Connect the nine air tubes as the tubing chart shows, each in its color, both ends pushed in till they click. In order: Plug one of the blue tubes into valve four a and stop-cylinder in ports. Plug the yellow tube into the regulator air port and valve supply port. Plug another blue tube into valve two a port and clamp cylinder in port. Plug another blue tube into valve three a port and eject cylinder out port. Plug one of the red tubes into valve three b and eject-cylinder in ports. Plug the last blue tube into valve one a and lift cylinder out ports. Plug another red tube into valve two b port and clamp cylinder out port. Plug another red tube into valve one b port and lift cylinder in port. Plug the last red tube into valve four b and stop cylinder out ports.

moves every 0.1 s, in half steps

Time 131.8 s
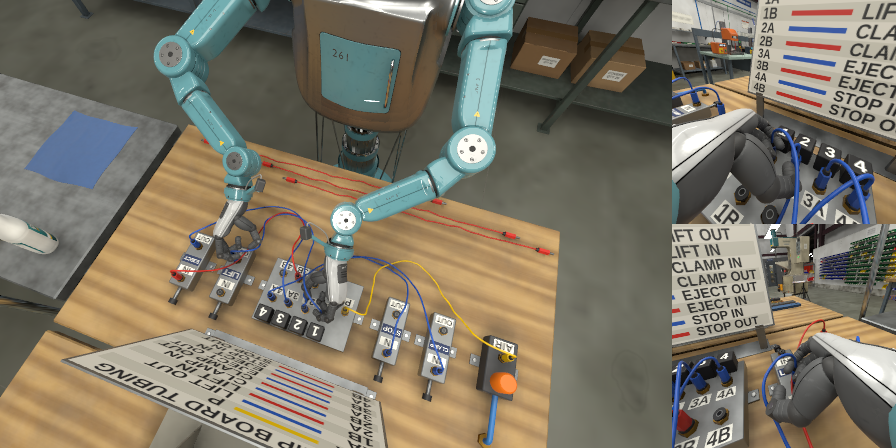C565 R446684314541569440418499443012t517528606i517566608m507543575e408633415 L485686284436569465451500587012t517472606i517433608m506456575e566636353

R500488500499500493500 L508480488
R488480492 L515474478
R475476485m500500499 L522474477i498501500m500500499
R474484486i500498499 L534476490500500503500t501500500i500502499e537484490
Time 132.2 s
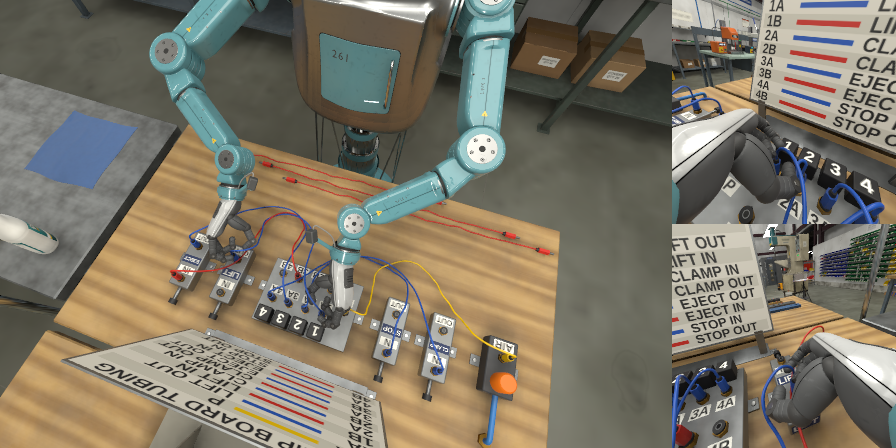C565 R443680312543567440418501443014t517528606i517569610m506544576e406632416 L489680281435568465451499587013t517473607i517432609m506457576e570634351

R478488493i500497498 L545472508m500500498e556480490
R474484513i501498498 L553452519500502494500
R470472533501500501500e467474530 L557430524502506485500
R470460544504498507500e463462534 L565422527503510470500i500501500
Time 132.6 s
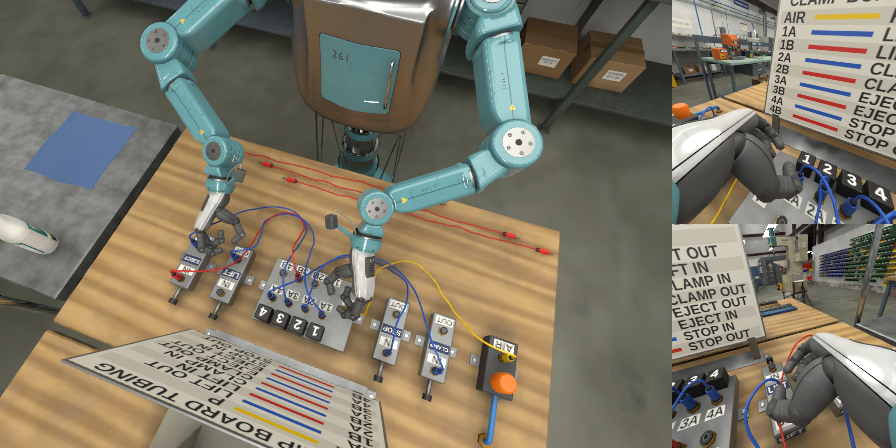C565 R437676316543568440418501443013t517528606i518566608m507544575e402628419 L500669285439572467454502589013t517473607i517433608m506457574e583627349

R477450543509496513500e466452528 L580428525503514459500
R493442534519492524500e478444509 L598454527505516455500
R509440527524488532500e492436488 L615484531506516456500
R524452535528486537500 L623498534506516459500
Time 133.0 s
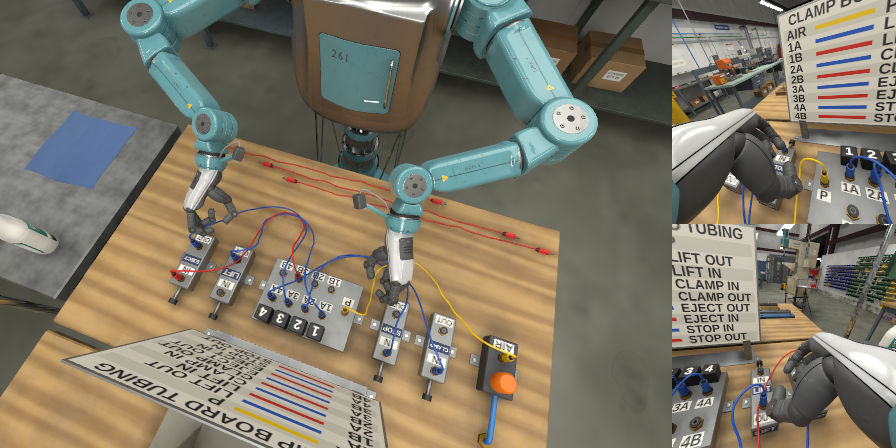C565 R436664324532582453422494437013t517528606i518567608m507544575e397617422 L522661291461588474465512593012t518473607i517434608m506457574e599615350

R533472545528486537500 L623500534505516461500
R538490554528486537500 L621502535506516459500
R541500560528486537500 L620502534506514459500e576472542
R544506563528486537500 L620506534503514459500e573476547
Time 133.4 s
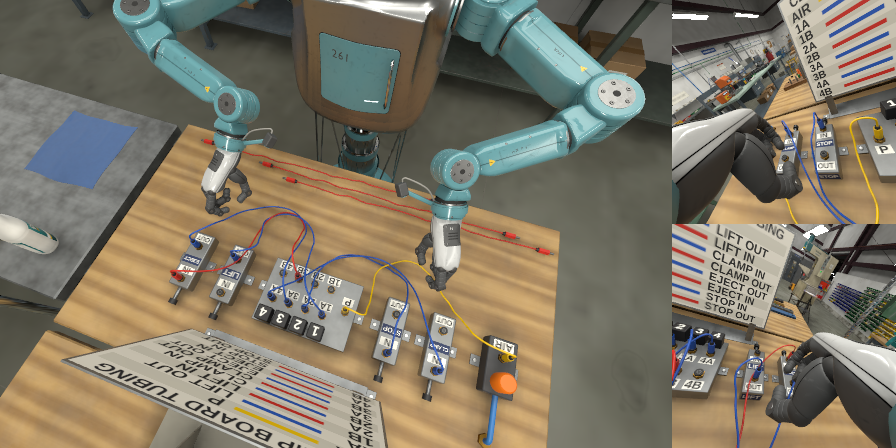C565 R443662337511596473432488428013t517528606i518567608m507544575e399609417 L549662299486597480480517597012t518473607i517434608m506457574e617609358

R542512561527488535500 L620510534503514459500
R542516561527488535500e532480458 L619516535506514459500
R541522560528486537500 L619520535506514459500
R540526559528486537500 L617524534505514461500
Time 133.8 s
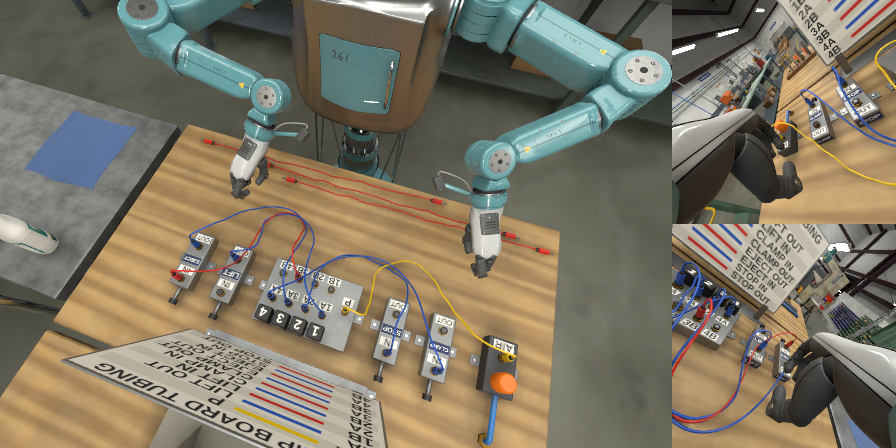C565 R451666351487599492443486419013t517528606i518567608m507544575e406606408 L576665306513598483496518598012t518473607i517434608m506457574e631607370

R541528557528488537500 L617526534505514461500
R540534556528488537500e566502445 L617528534505516461500
R537540553525486537500e576488444 L617530534503516459500
R534546550525486537500e589480443 L617532534503514459500
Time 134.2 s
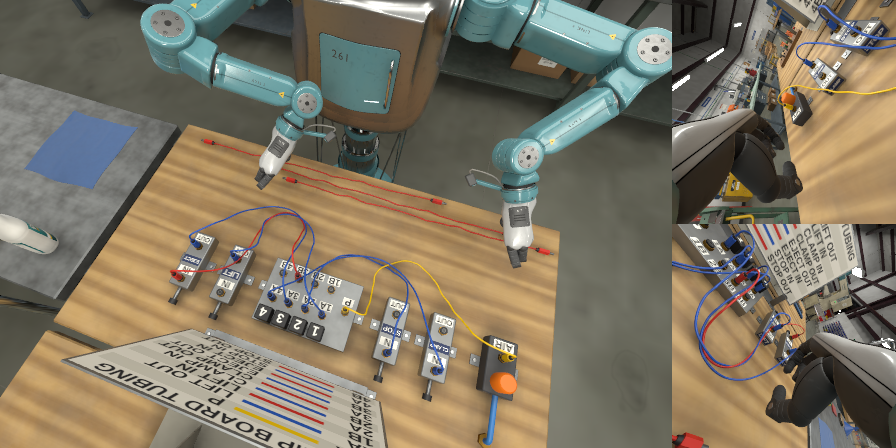C565 R458673363461592508455488411013t517528606i518567608m507544575e419605397 L602671313539590482512514598012t518473607i517434608m506457574e642607385

R533550548528488537500e592500449 L617536534503514459500
R533550545528488537500e590526459 L614546534505514461500
R533554545527488535500 L610556532505514461500
R529558541524488532500 L602566529505514461500
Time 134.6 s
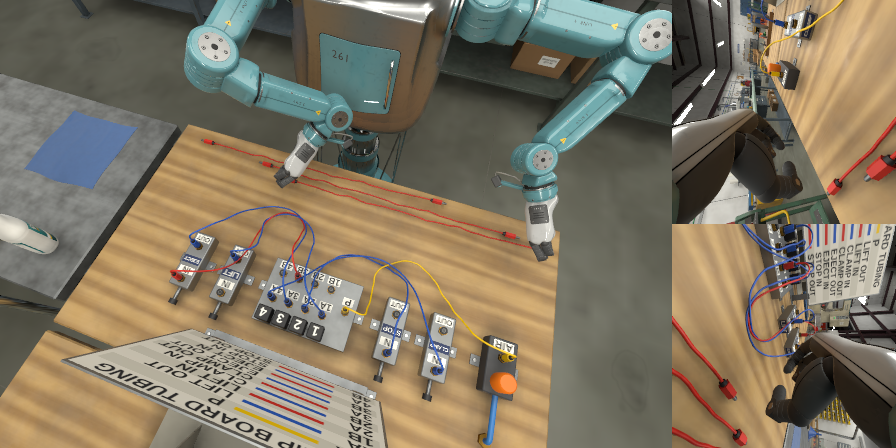C565 R464684373437575519466495406013t517528606i518567608m507544575e438609388 L627681320562576480525506597012t518473607i517434608m506457574e647607397

R525558537521490526500 L589572527505512463500
R515550522513494515500 L556564517503508476500
R505536509 L522550507
R500520500500500500500 L504528502
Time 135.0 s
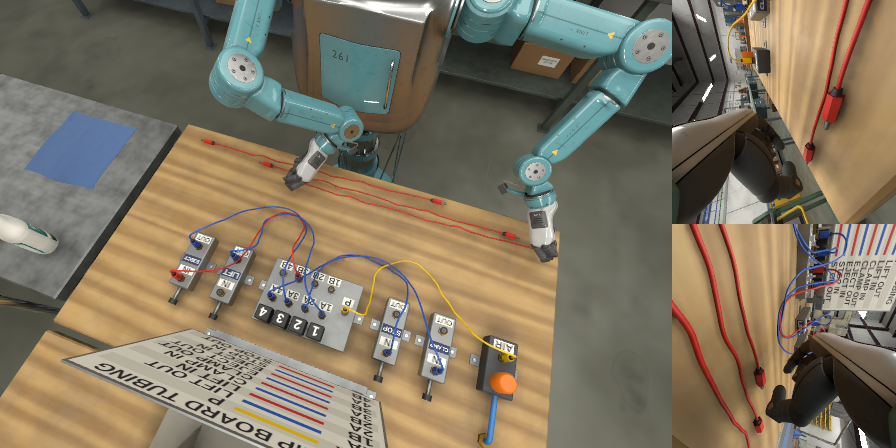C565 R466693377429567523469500405013t517528606i518567608m507544575e448619387 L637692323571567477530500595012t518473607i517434608m506457574e647608396

L500510500500500500500
L500500500
hold
R500504500e494508503 L500500500
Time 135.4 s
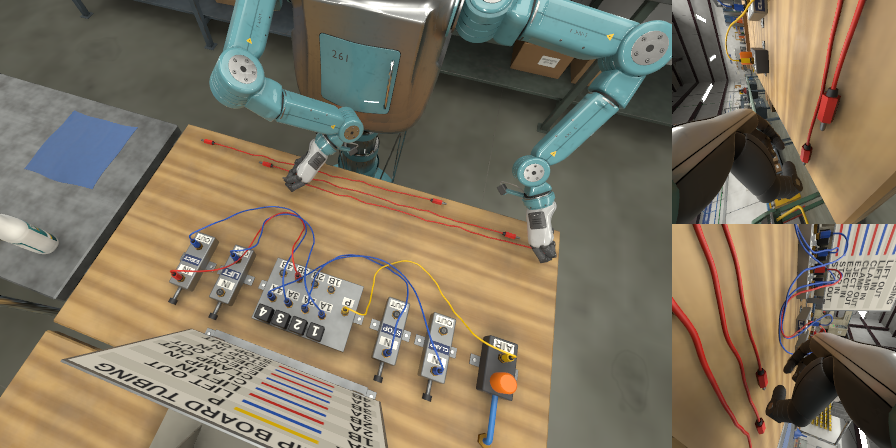C565 R466693377429567522469499405013t517528606i518567608m507544575e448619387 L637693323571567477530500595012t518473607i517434608m506457574e646608395

R499516501e493522507 L500508500
R499528501501498499500e492532510 L500518500
R499532501e495532510 L501524499
R500530500e497528508 L500528497
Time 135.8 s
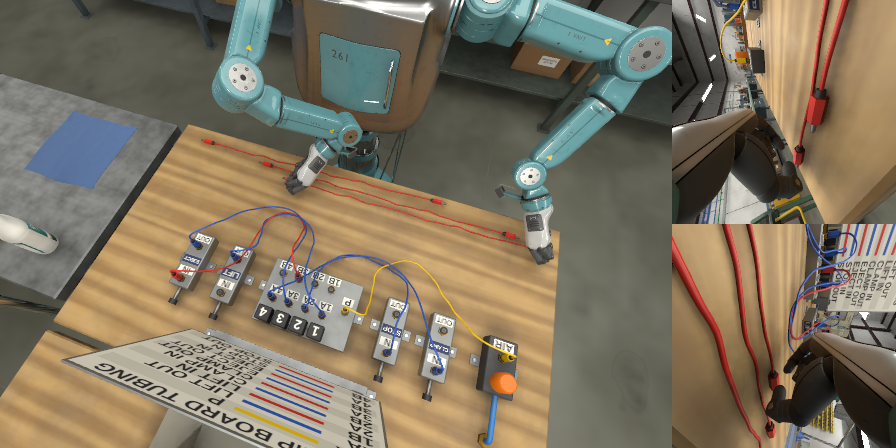C565 R466698377429567522470500405013t517528606i518567608m507544575e447625388 L637697323571567478530500595012t518473607i517434608m506457574e646609393

R497520494e495520507 L500526500
R496512490e494514505 L499524501
R498510491e494514505 L500518500
R500510497e495516507 L500514500
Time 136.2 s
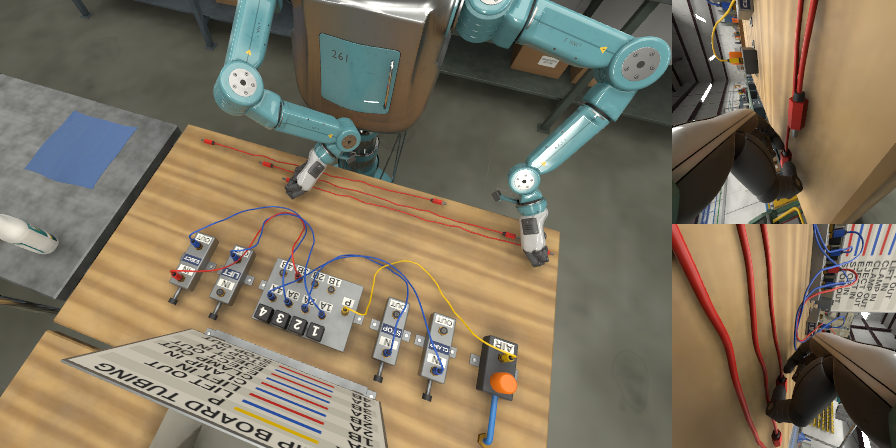C565 R465701376429567522470500405013t517528606i518566607m507544575e446628390 L637701323571567477530500595012t517473607i517434608m506457574e644611390

R500508500 L500508500
hold
Rt501501500i500499500m500500499
Rt501503499i501496499m500500497 Lt501500500
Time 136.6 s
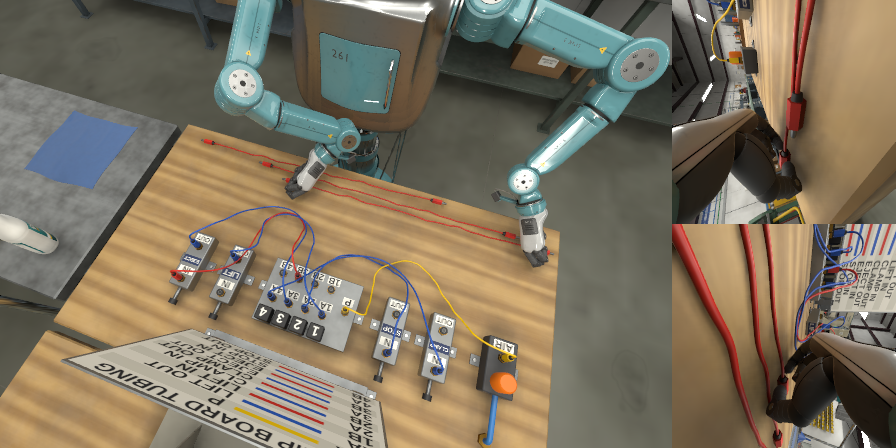C565 R465702376429567522470500405012t517528606i517566607m507544574e446630390 L637701323571567477530500595012t517473606i517434608m506457574e644612389

Rt501506498i501494498 Lt501498500i501503499
Rt501508498i501492497m500500497 L500504500t501495500i501505500
R501502501m500500497 L500502500
Rt501505499i501495499m500500497 L501502501i501505500
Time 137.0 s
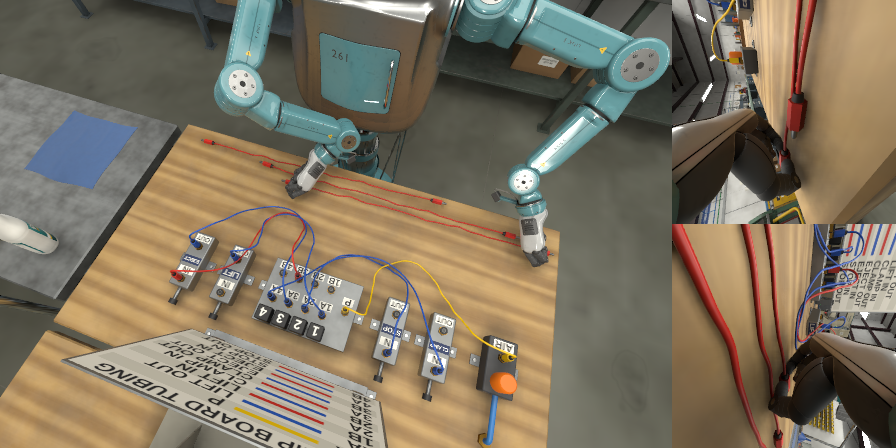C565 R466702376429567522470500405004t517534604i518561605m507544570e446630390 L637701323571567477530500595007t517469606i518437608m506457574e644612389

R500500500m500500497 Li500505500
Rt501505499i501494499m500500497 Lt500498500i500505500
Rt501506498i501493498m500500497 Lt500501500i500501500
Rt501507498m500500497 Lt500499499i500502498m500500499
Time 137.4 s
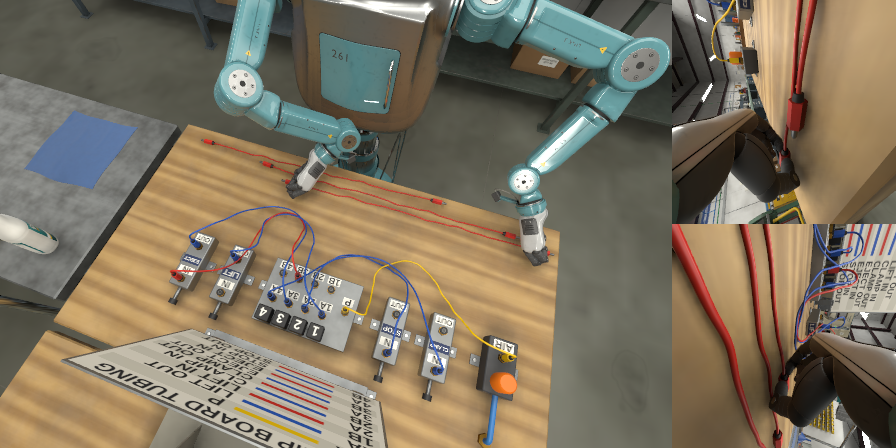C565 R466701376429567522470500405004t517534605i518561606m507544567e446629390 L637701323571567477530500595005t517468606i518440608m506457574e644612389

R499502501 Lt501496498i501505497m500500497
Ri501493497m500500497 Lt501493497i501508496
Li501507497m500500497
Lt501493497i501509497m500500497
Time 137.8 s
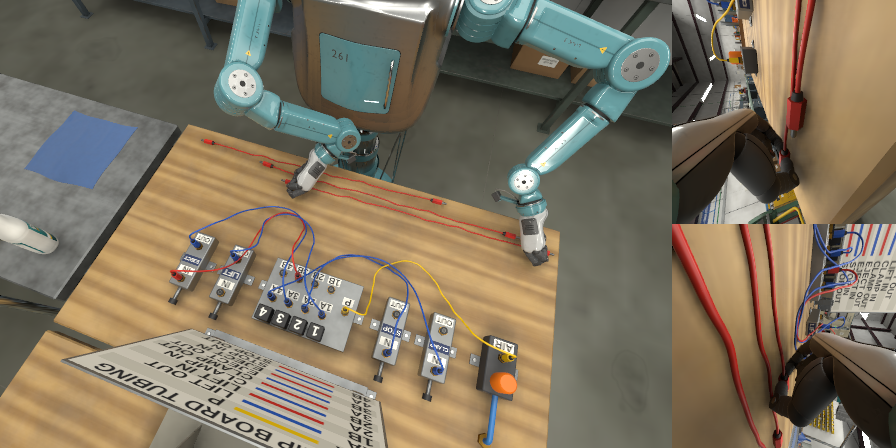C565 R466701376429567522470500405004t517534605i518561607m507544563e446629390 L637701323571567477530500595003t517467606i518440607m506457571e644612389

Lm500500497
Rt502510496i502490496m500501500 L500502500t501490495i502511495m500500497
R499496501t502517491i503484491m500501501 L500496500t503483490i504517489m500500497
R499488501t503522487i504479487e500486494 L501488501t503477486i505521485m500500497
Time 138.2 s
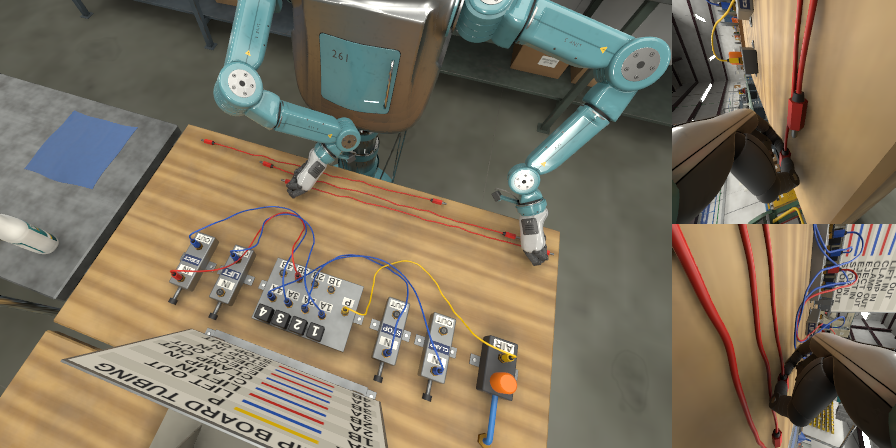C565 R465701376429567522470500405004t518534606i520560607m507545564e445629390 L637701323571567478530500595003t518467606i518441608m506456567e644611390

R500482500t503521487i503481487m500500499e503478492 L500480500t503479487i505520486m500500497
R500478500t503518490i502483490m500500498e503474492 L500478500t501481489i504517490m500500497
R500478500t502514492i501487492m500501497e502476493 L500478500t500485492i502513493m500500497
R500482500t501511494i501490495e500480494 L501482499t500489494i502510495m500499498
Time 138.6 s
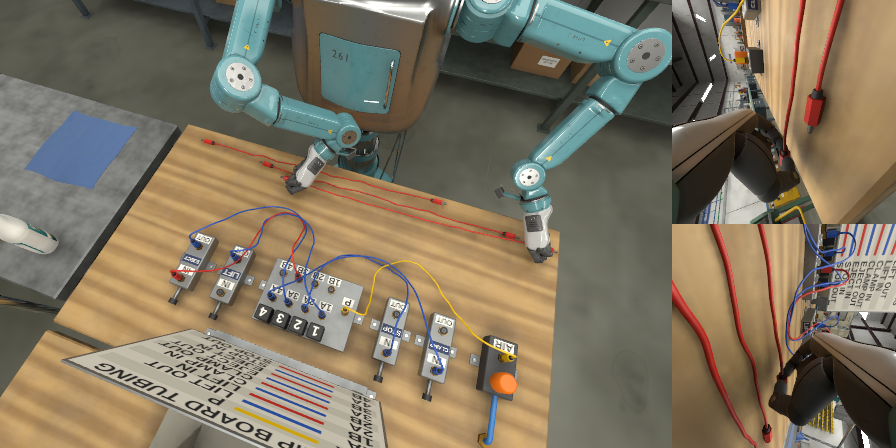C565 R465696376429567522470500405003t519535606i518559607m507546561e446624389 L637696323571567478530500595001t518466606i523443608m506456563e645610393

R500488500t500511494i502490495m499500500 L500490500
Rm500499501 L500496500m500499499
hold
hold
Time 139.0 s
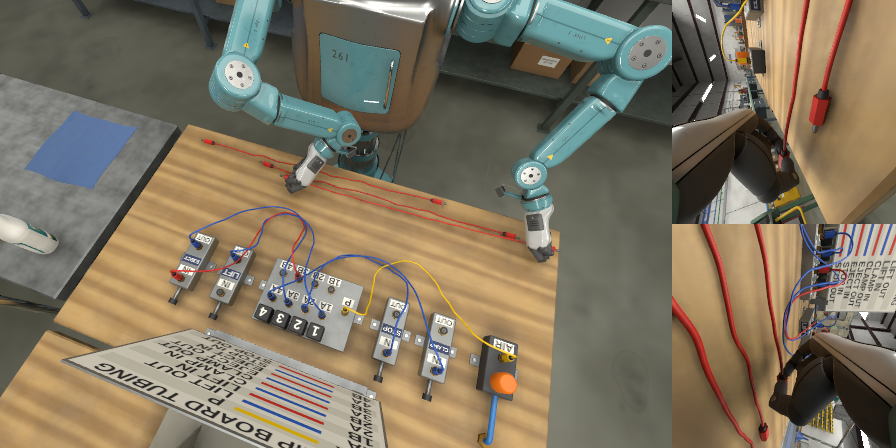C565 R465695376429567522470500405002t518535606i518559607m507545562e446623388 L637695323571567478530500595003t518467607i519442608m506455562e646609393

hold
hold
hold
hold
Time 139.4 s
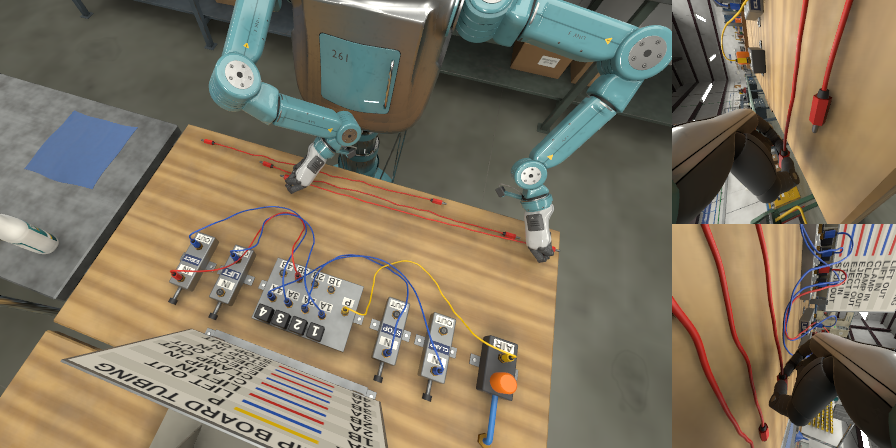C565 R465695376429567522470500405002t518535606i518559607m507545562e446623388 L637695323571567478530500595003t518467607i519442608m506455562e646609393

hold
hold
hold
hold
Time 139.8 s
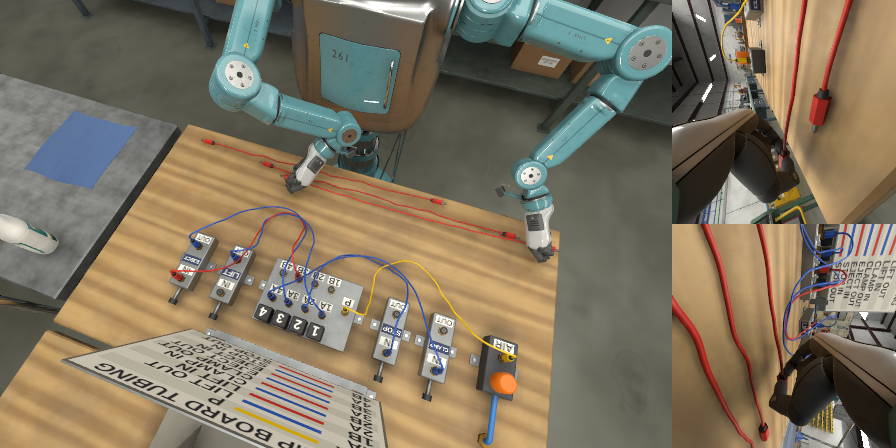C565 R465695376429567522470500405002t518535606i518559607m507545562e446623388 L637695323571567478530500595003t518467607i519442608m506455562e646609393

hold
hold
hold
hold
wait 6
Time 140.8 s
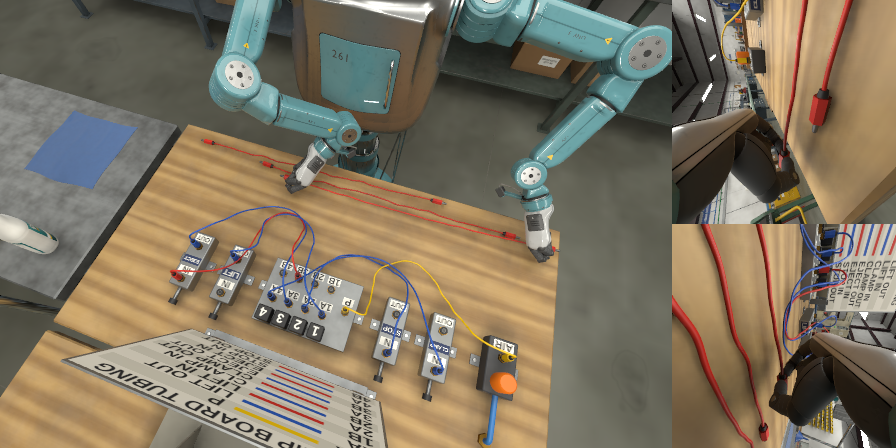C565 R465695376429567522470500405002t518535606i518559607m507545562e446623388 L637695323571567478530500595003t518467607i519442608m506455562e646609393

R500514500
R500528500e500530508
R500530500e497534511
R500522500e497526508
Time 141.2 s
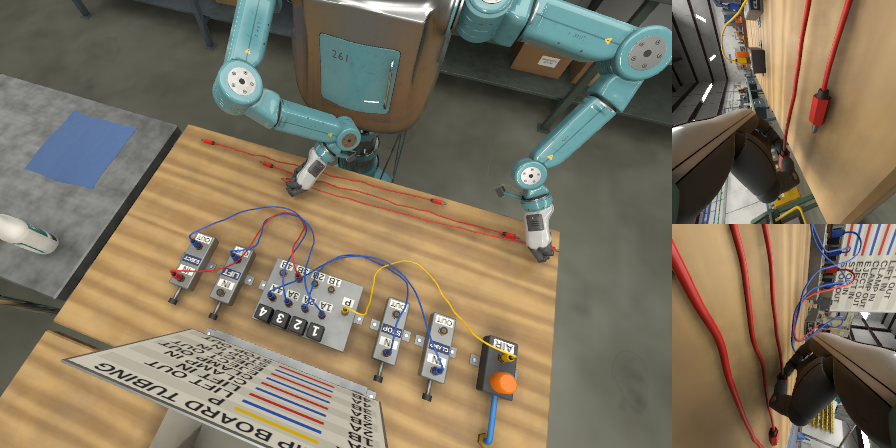C565 R465700376429567522470500405002t518535606i518559607m507545562e446628390 L637695323571567478530500595003t518467607i519442608m506455562e646609393

R500516500
R500512500
R500510500t501513492i502487493m500500501
Rt502516491i503485492
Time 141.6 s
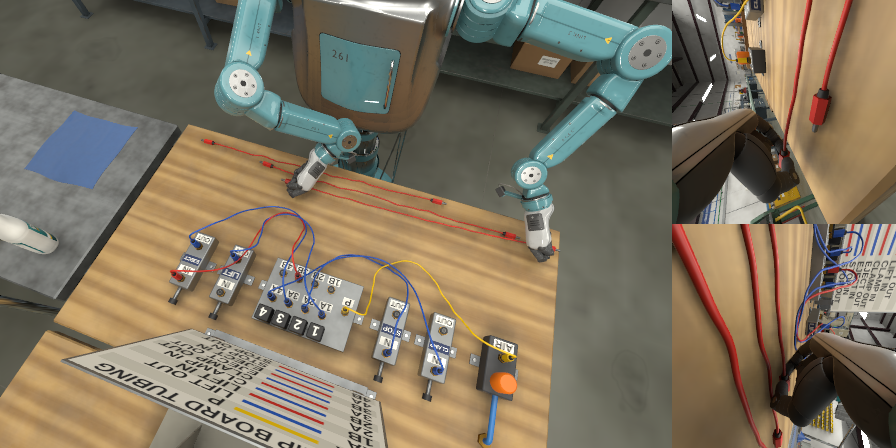C565 R466701376429567522470500405002t516535606i518559607m507545562e446629390 L637695323571567477530500595003t518467607i519442608m506455562e646609394

Rt503518489i504483490
Rt503520488i504482489
Rt504522486i505480487
R500508500t504523485i505479486 L497496497500500503500
R500500500 L484476488501498513500
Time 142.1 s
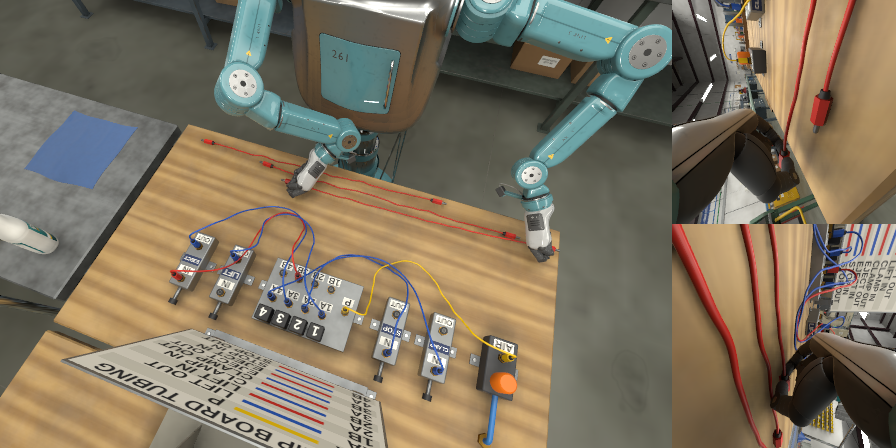C565 R466701376429567522470500405002t517535606i518560607m507545563e446630390 L637695323570568478530501595003t518467607i519442608m506455562e646609394

R500492500 L467452476500494524500
R497480500e502476493 L451430467501490537500
R500466494499502496500t503520487i504482488m500500499e496462490 L442420460501486545500
R507440472491504481500t502516490i503485491m500501498e473444492 L434420454499486550500
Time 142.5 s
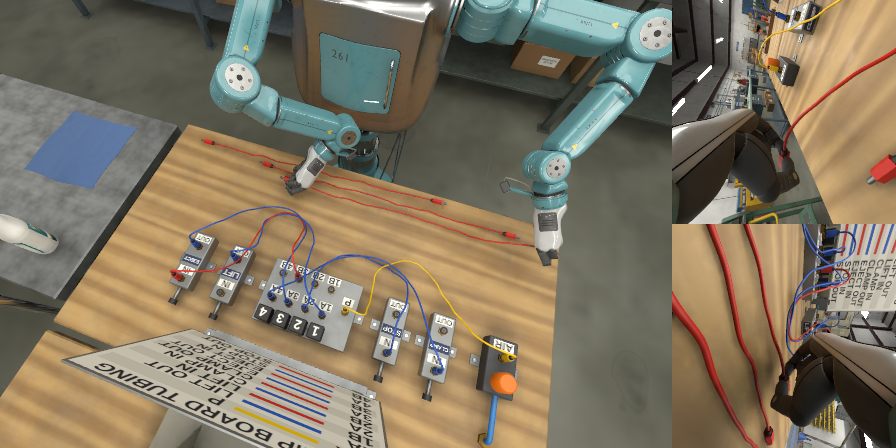C565 R466696375432569522469500405002t517535606i518559608m507545562e445625389 L625681316550585483521508598003t518467607i519442608m506455562e647606398

R514414447483506464500t502512493i502489494e449430498 L430426450499486550500
R516400431477508454500e433424507 L423436445501486548500
R518400424476508449500t502510494i501490494m500500501 L419448444501488548500
R519410417476508449500 L416460444499488547500
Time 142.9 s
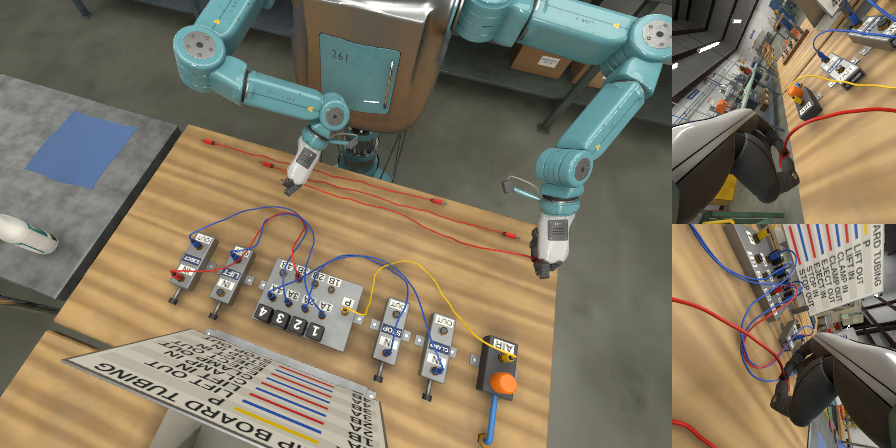C565 R471676360460591512463496407003t517535606i518559608m507546562e433611390 L608668304518597486508513599003t518467607i519442608m506455562e645606392

R521422410476508449500t502512493i502488493m500499501 L415468442499486547500t501487493i502511494m500500501
R525438399474508451500t502514492i503486492 L414474441501486545500t501485491i502513492
R526454392474508451500t502517490i503484490e478496512 L412478439501486545500t501482489i503515490
R528468385476508449500t503519488i504482488e491508505 L411482438499488547500t502481487i502517488
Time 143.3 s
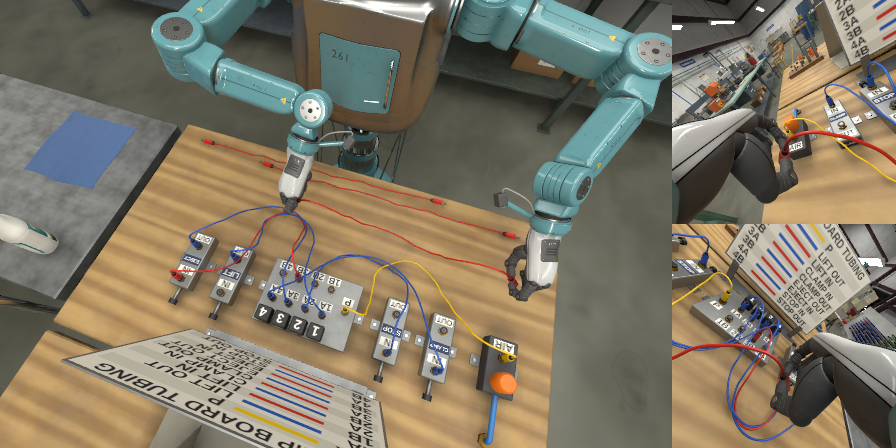C565 R477664337496600496456494410002t517535606i519559608m507545562e425607394 L588663292486598487493512599002t516466606i521442608m506455563e639606380

R530478384474508448500t503521486i504480486e499522501 L412490439499488547500t504479486i500519486e460500444
R530490381473508449500t504522485i504479485e509536498 L412496439499486547500t505477485i504522484
R531500383474508451500e520544495 L412502439499486547500t504477484
R529518392476508449500e526556496 L420524448499486547500i505521484
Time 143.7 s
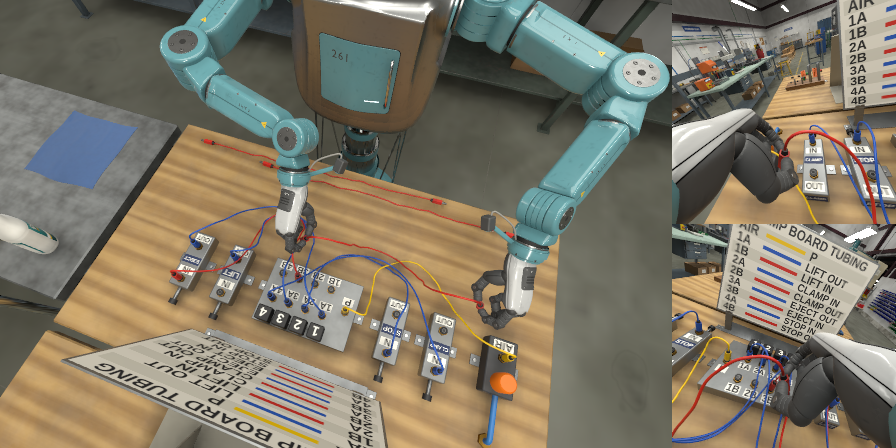C565 R485662312531592478449496414002t517535606i518559608m507545562e427612393 L568662279455588484480507598002t517466607i518442608m506455563e630607368

R527540405474508448500i505479484e527570500 L436546456499486547500
R519576434474510451500e522592512 L457574471499488544500
R512602462477508456500e519602524 L478590485498490537500
R508594488486504472500e516582523 L493578495499494523500
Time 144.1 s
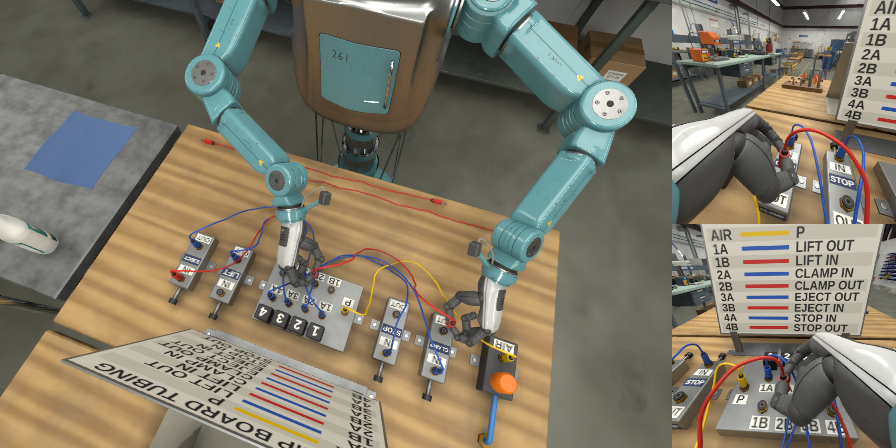C565 R489677299556573462443501418002t517535606i518559608m507545562e432629395 L559677273433572480471500596002t517466607i518442608m506455563e622617363

R506568500492502488500e515550513 L500552500
R504534502t504522485i505479485 L500522500t503480486i504519487m500500499
R501514501t503519489i504482489m500501499 L501508501t502484489i503515490m500499498
R501504501t502515492i503486492m500501498 Lt502488492i502511493
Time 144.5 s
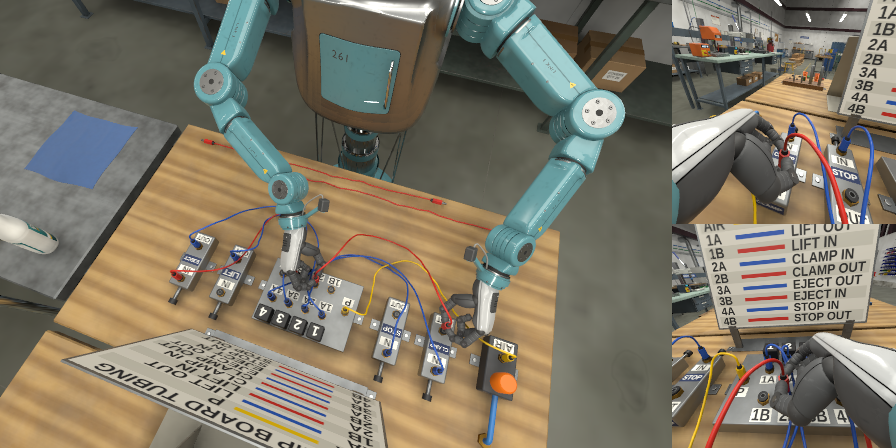C565 R489682299558571460443500418002t517535606i518559608m507546562e434635397 L558682273432571480471500596002t518466607i519442608m506455561e621622363

Rt501512494i502489494m500501499 Lt501489493i501510494
Rt502512494 Lm500500501
Rm500499501
hold
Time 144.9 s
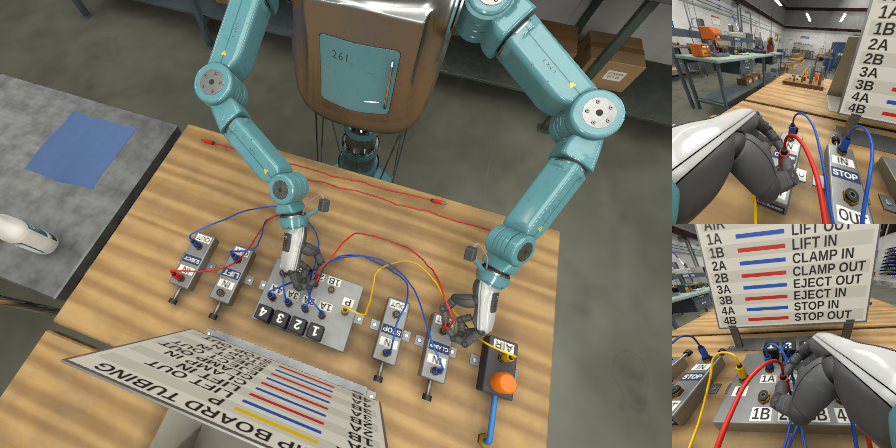C565 R490683299558571460443500418002t517535607i518559608m507545561e434636397 L559682273432571480471500596003t518466606i518442608m506454562e621622363

hold
hold
hold
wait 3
R493502498496500501500 L505504493494500497500
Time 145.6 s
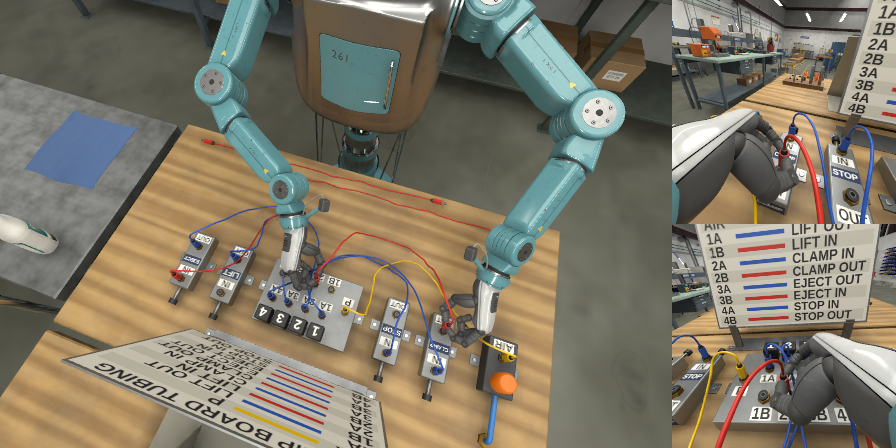C565 R490683299558571460443500418002t517535607i518559608m507545562e434636397 L559681273432571480471500596003t518466606i518442608m506454562e621622363

R489504497494500503500 L509508489489500494500
R492504497496500501500
L503502497
hold
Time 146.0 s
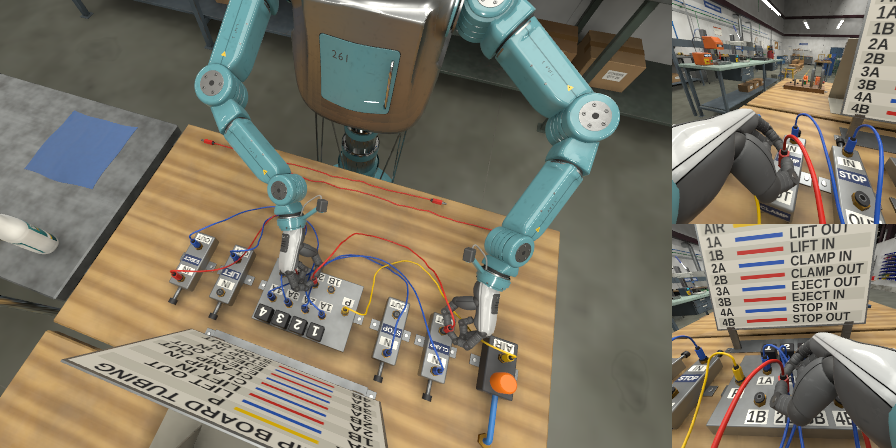C565 R488683298557570458443497418002t517535607i518559608m507545562e434637397 L560682272434571476471505596003t518466606i518442608m506454562e621624364

hold
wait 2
R499506499500500503500 L499504501
R499510499 L499508501501500499500
R500512500 L500512500
